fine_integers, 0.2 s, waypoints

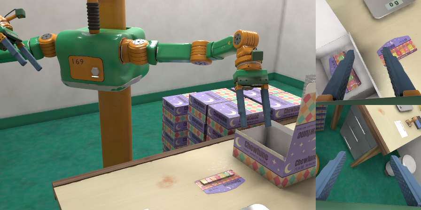R 308 -89 244, 18 76 -63, 89 14 43, 80. L 331 592 152, 54 22 -81, 38 -93 0, 51. Camera 1120 576 495, -89 -28 -37, -30 95 0
30770,-8857,24378,-14891,-21074,-11465,8000,33099,59200,15176,-28269,-5558,-9083,5079

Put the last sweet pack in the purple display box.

30780,-8857,24379,-14882,-21067,-11490,8000,35099,55925,13068,-29232,-3058,-9370,5079
